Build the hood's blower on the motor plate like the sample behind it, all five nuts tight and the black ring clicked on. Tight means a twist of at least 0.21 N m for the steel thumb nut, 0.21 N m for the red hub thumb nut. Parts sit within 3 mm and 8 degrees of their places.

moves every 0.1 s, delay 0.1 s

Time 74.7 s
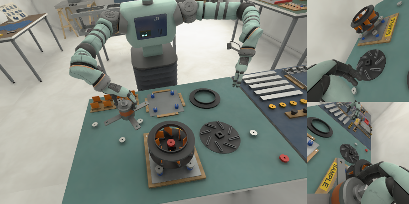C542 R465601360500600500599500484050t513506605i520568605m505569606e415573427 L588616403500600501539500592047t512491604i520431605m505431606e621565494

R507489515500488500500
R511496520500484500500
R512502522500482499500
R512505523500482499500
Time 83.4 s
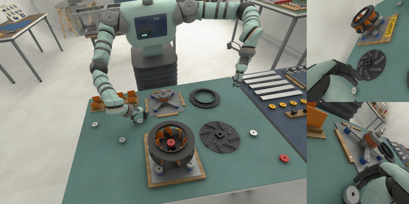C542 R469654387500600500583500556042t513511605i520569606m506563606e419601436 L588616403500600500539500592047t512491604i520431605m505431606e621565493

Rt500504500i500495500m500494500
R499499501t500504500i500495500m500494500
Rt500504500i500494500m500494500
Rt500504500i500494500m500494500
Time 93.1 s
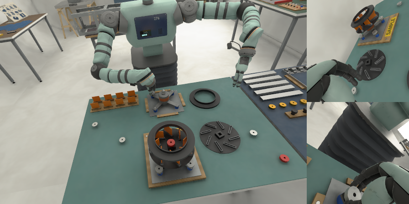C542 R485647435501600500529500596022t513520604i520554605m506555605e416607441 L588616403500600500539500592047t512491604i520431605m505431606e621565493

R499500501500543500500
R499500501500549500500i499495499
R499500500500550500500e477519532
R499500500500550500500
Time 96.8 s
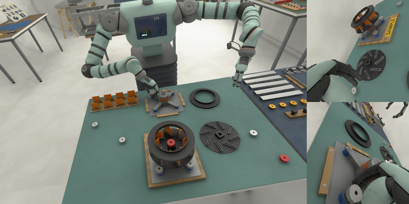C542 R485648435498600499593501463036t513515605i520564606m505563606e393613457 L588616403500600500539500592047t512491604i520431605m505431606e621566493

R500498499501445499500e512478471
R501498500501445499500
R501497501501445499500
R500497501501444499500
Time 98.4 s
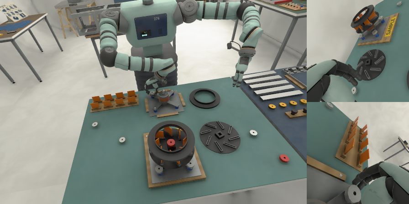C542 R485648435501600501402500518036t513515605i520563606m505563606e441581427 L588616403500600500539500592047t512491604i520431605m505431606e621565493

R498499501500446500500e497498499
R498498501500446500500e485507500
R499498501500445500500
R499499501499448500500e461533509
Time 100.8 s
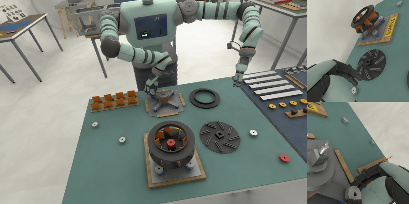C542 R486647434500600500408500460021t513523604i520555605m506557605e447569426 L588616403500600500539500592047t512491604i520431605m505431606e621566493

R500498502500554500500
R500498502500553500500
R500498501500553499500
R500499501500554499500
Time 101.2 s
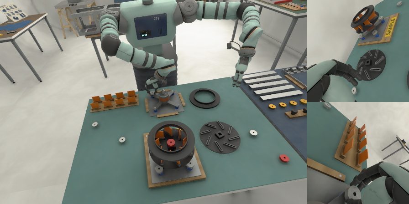C542 R485647434499600500408499539021t513523604i521555605m506557605e447567426 L588616403500600500539500592047t512491604i520431605m505431606e621565493

R500498501500554499500
R500498501500554499500e467502498
R500499501500553499500
R500498501500553499500
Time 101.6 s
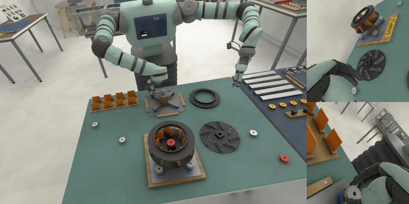C542 R485647435500600500466500594021t514523604i521555606m506557605e435568424 L588616403500600500539500592047t512491604i520431605m505431606e621565493

R500498500500554499500e458498505
R500499500500554499500
R500499500500554499500e461491509
R500498500499553499500
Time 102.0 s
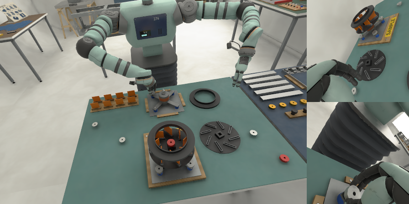C542 R485647435499600500545500589021t514522604i521555606m506557605e417567426 L588615403500600500539500592047t512491604i520431605m505431606e621565493

R500498499499550499500e484474505
R501500499499546499500
R503499502500541499500
R502498503501536499500e577436498
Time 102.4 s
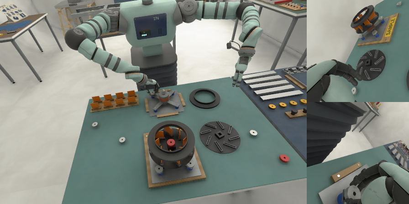C542 R486648435499600500594501534021t515522604i521554605m506556605e412554427 L587615403500600500539500592047t512491604i520431605m505431606e621566493

R500497500500532500500t500521494i498493498m499494498
R499497499499535501500t502520495i498494498e545481506
R499498500499544500500e539493505 Le499498498
R499499500499551500500t501521494
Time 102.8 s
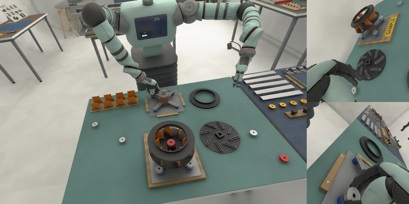C542 R486647435500600501598500480021t513520604i520552605m505554605e439535429 L588616403500600501539500592047t512491604i520431605m505431606e621565493

R497500500499547501500e550498511
R497499500499527501500e538498511
hold
R497499501499501500500
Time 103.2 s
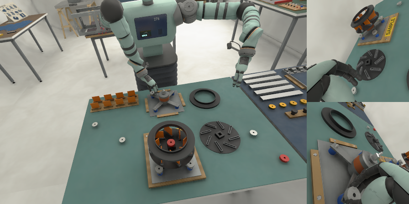C542 R486647435501600500568500427021t513521605i520553605m505555605e457534433 L588616403500600500539500592047t512491604i520431605m505431606e621565493

hold
hold
hold
R498499500t500512497i499494498m500495498
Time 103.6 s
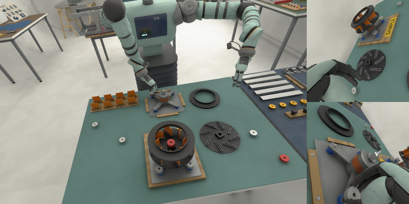C542 R486647434501600499567499425021t514521604i520554605m505556605e458534433 L588616403500600500539500592047t512491604i520431605m505431606e621565493

R496499499500498500500t500502500i500499500m500499500e492501497
Rt500499500i500501500m500501500e492501497
R497500500501496501500t500499500i500502500m500502500
R498500501500493501500t499499500i499502500m500502500e489502496
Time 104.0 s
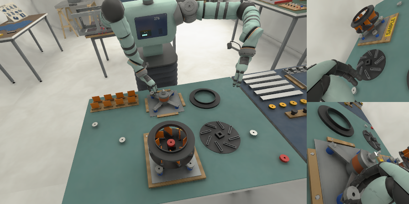C542 R485647434501600499567499426023t515520605i521555606m505556605e456534433 L588616403500600500539500592047t512491604i520431605m505431606e621565493

R499499502500488500500t499498500i499502500m500503500
R499499502500475500500t499494499i499508499m500507500e469503492
R500499502500463500500t498494499i500508499m500505500
R500498503500453499500t499497500i500506500m500504500
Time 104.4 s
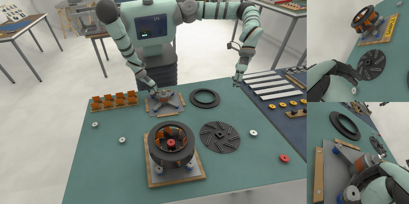C542 R485647434500600499581500441030t514517605i520559606m505560605e448535430 L588616403500600500539500592047t512491604i520431605m505431606e621565493

R500498504500448499500t499500500i500501500e440516493 Le499501497
R499499503500449500500
R496500500499452501500i500499500e417562500
R493500496497453501500e437570505
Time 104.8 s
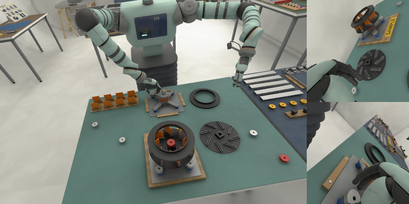C542 R487647436501600501599499510037t513514604i520564605m505564605e425542427 L588616403500600500539500592047t512491604i520431605m505431606e621565493

R495498497499450500500t500501500e476555503
R498498500500447500500e511535496
R501499502500446500500
R501499502500446500500
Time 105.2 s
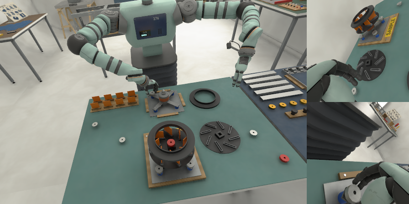C542 R485647434501600499566501575036t513515604i520564605m505564605e412564427 L587615403500600500539500592047t512491604i520431605m505431606e621565493

R500499502499445501500e543505493
R499499502499445501500
R499499502499446501500e544499497
R499499502499446501500
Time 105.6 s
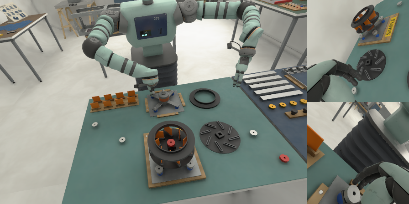C542 R485647434502600499490501599036t513515604i520564605m505564605e428568424 L588615403500600500539500592047t512491604i520431605m505431606e621565493

R499499501498446501500
R499499500498445501500e531496502
R499499501498445501500
R499498502498446501500
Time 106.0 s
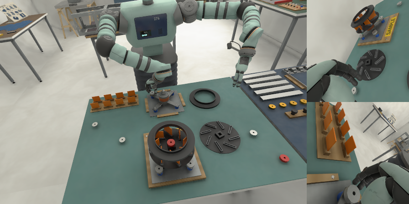C542 R485648434502600500421502561036t513515604i520564605m505564605e442567425 L588616403500600500539500592047t512491604i520431605m505431606e621565493

R499498502499446501500
R499499501499447501500
R499499501499447500500
R499499501499455500500
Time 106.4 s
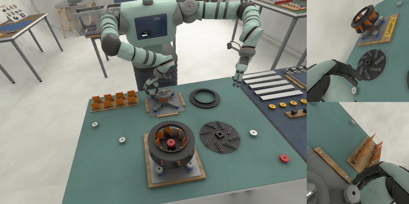C542 R485647434501600500402501483036t513515604i520564605m505564605e447568426 L588616403500600500539500592047t512491604i520431605m505431606e621565493

R499499501499466500500
R499499501499480500500
R499499501500492500500
hold
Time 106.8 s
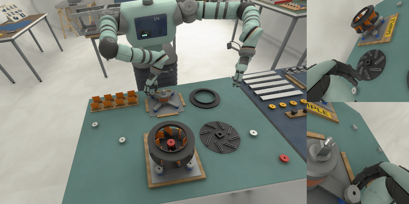C542 R485647434501600500424501435036t513515604i520564605m505564605e443570425 L588615403500600500539500592047t512491604i520431605m505431606e621565493

hold
Re498505501
Re491518502
Re485531504
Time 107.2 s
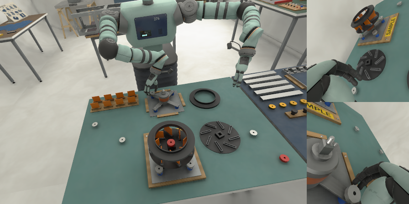C542 R486647434501600500425501434036t513515604i520564605m505564605e443571425 L588616403500600500539500592047t512491604i520431605m505431606e621565493

Re484535506
Re487533508
Rt500502500i500498500m500498500e490528509
R499499501t500505500i500495500m500495500
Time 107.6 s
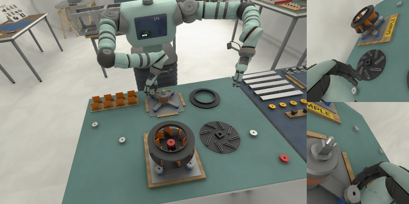C542 R485647434501600501425501434036t513515604i520564605m505564605e436584427 L588616403500600500539500592047t512491604i520431605m505431606e621565493

R498500500499501500500
Rt500504500i500495500m500495500
R498499500500502500500t500504500i500495500m500495500
R498498501500504499500t500504500i500495500m500495500
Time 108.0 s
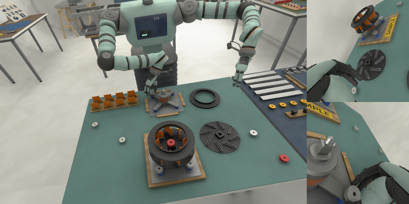C542 R485648434501600500424501435027t513519604i520559605m505559605e435588429 L588616403500600500539500592047t512491604i520431605m505431606e621565493

R499498501500506499500t500499500i500495500m500495500
R499499501500511500500t500503499i500499499m500499499
R499499501500517500500t501511498i499496499m500496498
R500499501500527500500t502519495i499494498m500493497
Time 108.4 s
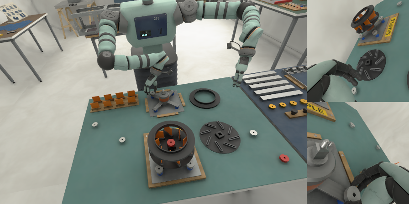C542 R485648434501600500418501443024t513518605i520555606m505556606e436586428 L588616403500600500539500592047t512491604i520431605m505431606e621565493

R499498501500538500500t502520495i499492498m500491497
R499498501501546500500t502520494i499491497m500490496e507491498
R499498501501549499500
R499498501500550499500m499489496
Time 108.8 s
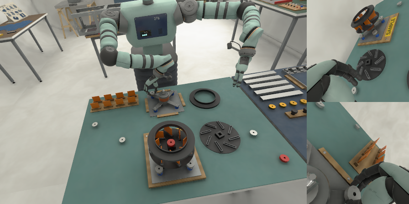C542 R485648434501600500400501493021t513522604i521555605m506556605e441581427 L588616403500600500539500592047t512491604i520431605m505431606e621565493

R499498501500551500500
R499498501501551500500
R499498500500551499500
R499498500500551499500
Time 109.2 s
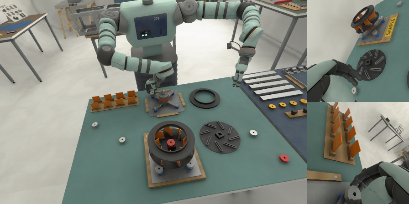C542 R485648434501600499424501565021t513522604i521555605m505556605e437579426 L588616403500600500539500592047t512491604i520431605m505431606e621565493

R499499500500551499500
R499498500500551499500
R499498500500550499500
R499499500500551499500
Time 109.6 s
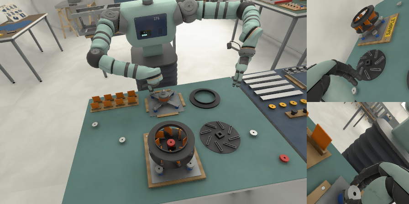C542 R485648434501600499493501600021t513522604i521555605m505556606e423582427 L588615403500600500539500592047t512491604i520431605m505431606e621565493

R499499500500551499500
R499499500500551499500
R499499500500551499500
R498499500500551499500
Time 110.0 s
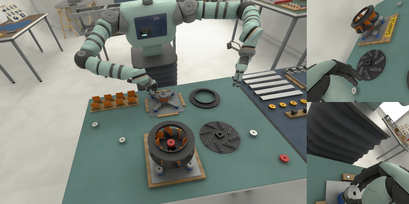C542 R485648434500600499565501576021t514522604i521556605m505556606e405584432 L588615403500600500539500592047t512491604i520431605m505431606e621565493

R498499500500551499500
R498499501499550500500e479504514
R498499501500550500500
R499499501500551499500
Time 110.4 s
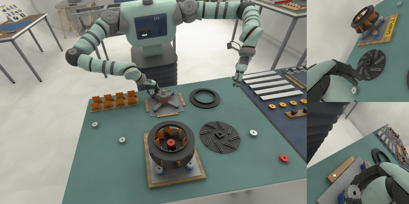C542 R485648434499600500600501509021t515523604i521556605m505556606e393583438 L588616403500600500539500592047t512491604i520431605m505431606e621565493

R499499501499552499500
R499499500498552500500
R499499500498552500500
R499499500499552500500
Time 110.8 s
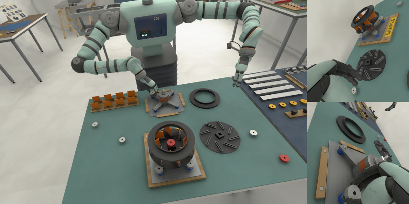C542 R485648434500600501577501436021t514522604i521556605m505556605e393599446 L588615403500600500539500592047t512491604i520431605m505431606e621565493

R499498500499552500500t500517495i498490498
R499498500499552501500
R500498500499550501500e565564559
R500498501499541501500e567555571
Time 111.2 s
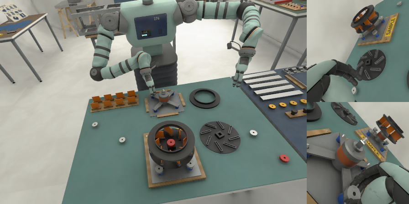C542 R485648434501600501509501400021t514521604i521554605m505555605e410622456 L588616403500600500539500592047t512491604i520431605m505431606e621565493

R499498502499530501500t501520494i498493498m500491496e558533561
R498499502499517501500
hold
hold
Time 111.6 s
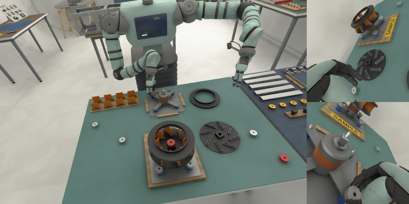C542 R485648434502600501463501407021t513521604i520554605m505556605e432638481 L588616403500600500539500592047t512491604i520431605m505431606e621565493

hold
R498498501t501515496i499493498m500492497
Rt500506499i499497499m500497499e502501503
R497499501500498501500t499500500i500501500m500501500
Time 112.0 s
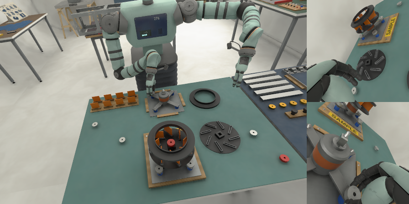C542 R485648434501600500462501407021t514521605i520554605m505555605e432638481 L588616403500600500539500592047t512491604i520431605m505431606e621565493

R498499501500497501500t500499500i500501500
R498498501500494500500t499498500i500502500m500502500
R498498501500488500500t499498500i500502500m500502500
R499498500499476500500t499496500i499506500m500505500
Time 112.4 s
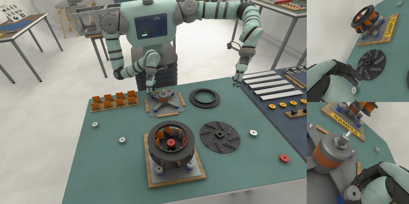C542 R485648434501600500467501406025t514519605i521557606m506557605e430638481 L588616403500600500539500592047t512491604i520431605m505431606e621565493

R499499501499464500500t499494500i499507500m500506500
R499499501500454500500t499496500e435450442
R499498500501448500500t500499500i500502500
R499497501501445500500
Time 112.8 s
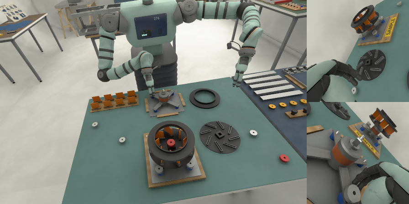C542 R485648434500600499516499401036t513514605i520563606m506563605e409625461 L588616403500600500539500592047t512491604i520431605m505431606e621565493

R499497501501445500500
R499498502501445499500
R499498501501444499500
R500497500500444499500
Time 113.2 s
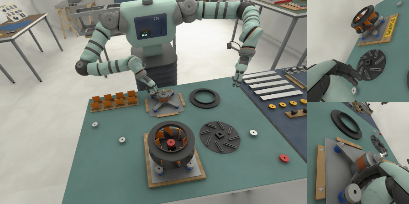C542 R485648434499600500583501445036t513515605i520563606m506564605e391602448 L588615403500600500539500592047t512491604i520431605m505431606e621565493

R500497499500445499500
R500498499500446499500
R501497499500446499500
R501497501500445500500
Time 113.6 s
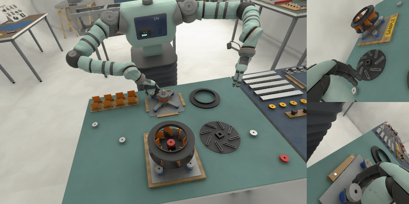C542 R484648434499600498597501524036t513515605i520563606m506564605e393585438 L588616403500600500539500592047t512491604i520431605m505431606e621565493

R501497502500444500500
R501498502501444500500
R501498501500444500500
R500498501500445500500
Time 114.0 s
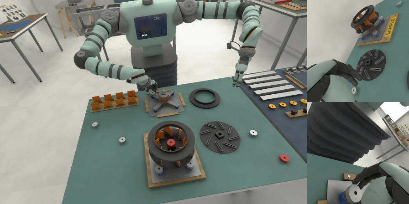C542 R485648434501600499548501587036t513515605i520563606m506564605e408584431 L588616403500600500539500592047t512491604i520431605m505431606e621565493

R500498502499445501500
R500498502499444501500
R500498501499446501500
R500498501499457501500
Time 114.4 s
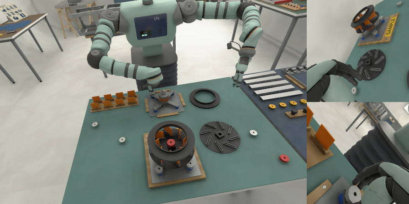C542 R485648434502600499468501595036t513515605i520563606m506564605e427583427 L588616403500600500539500592047t512491604i520431605m505431606e621565493

R500499501500470501500
R500499501500484500500
hold
hold
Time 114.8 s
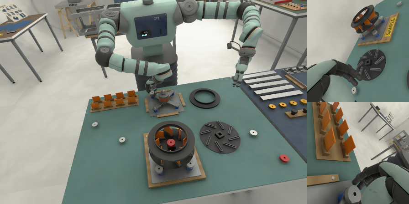C542 R485648434501600500429501570036t513515605i520563606m506564605e435581427 L588616403500600500539500592047t512491604i520431605m505431606e621565493

hold
R498499501t500504500i500496500m500497500
Rt500507500i500494500m500495500
Ri500494500m500495500
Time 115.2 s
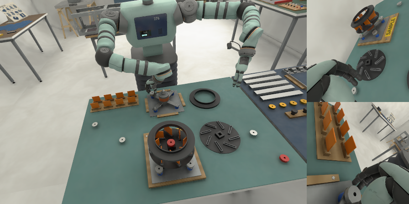C542 R485648434501600499428501570033t513516605i520562606m506562605e435581427 L588616403500600500539500592047t512491604i520431605m505431606e621565493

R499498501500502500500t500506500i500494500m500495500
R499498501500504500500t500501500i500494500m500495500
R498499501500507500500i500494500m500495500
R498499501500512500500t500506498i500497499m500498499
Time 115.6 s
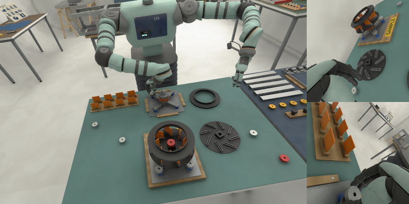C542 R485648434501600499431501573025t513519605i520556606m506558606e435581427 L588616403500600500539500592047t512491604i520431605m505431606e621565493

R499499500500518500500t501515496i499495498m500496498
R500499500500528499500t502522494i499493497m499493497
R500499501500539499500t502518495
R499498502500547499500t501513497i499493498m499493497
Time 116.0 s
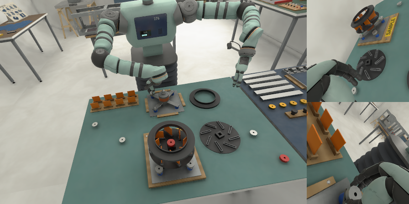C542 R485648434501600499461502592021t513523604i521555605m505558605e430582427 L588616403500600500539500592047t512491604i520431605m505431606e621565493

R499498502501551499500t501512497i498493498
R499499501501552499500
R500499501501552500500
R500499500500552500500t501513497
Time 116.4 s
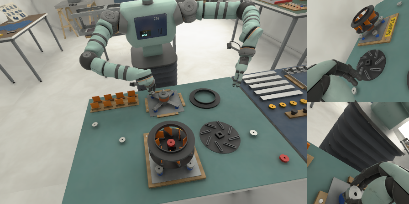C542 R485648434500600499536501593021t513523604i520555605m505558605e414585430 L588615403500600500539500592047t512491604i520431605m505431606e621565493

R499499500500552499500t501515495i499491497m500492497e462497515
R499499499500553499500t501513497i499492498
R499499499500553499500t501514496i498491497m500491497
R499499499500552499500t501516495i498489497m500490496e478503515
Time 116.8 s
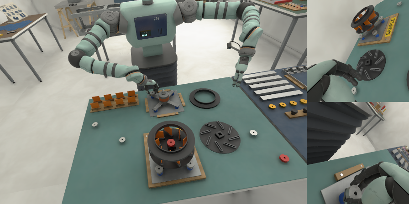C542 R485648434499600499592501539021t514523604i521556605m505558605e397584436 L588615403500600500539500592047t512491604i520431605m505431606e621565493

R499499500500552499500
R499499500500552500500
R499499499500553500500
R498499499499554499500
